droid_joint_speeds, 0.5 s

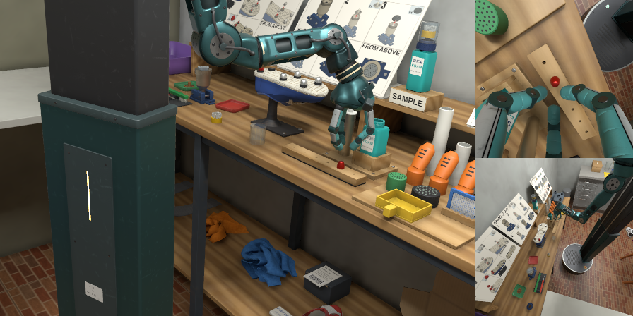R joints 42 9 89 -26 -68 -138, 350 -304 84, -2 1 -100, -16 99 1, 22, tips 0 -19 152, 17 10 152, -17 10 152. Torso joints 830. Base. Camera -790 -641 504, 81 44 -38, 50 -86 6

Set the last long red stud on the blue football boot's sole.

[0.00, 0.01, -0.11, -0.02, 0.09, 0.05, 0.85, 0.000, 0.000, 0.000, 0.000, 0.000, 0.000, 0.000, 0.000, 0.000, 0.000, 0.000, 0.000, 0.000]
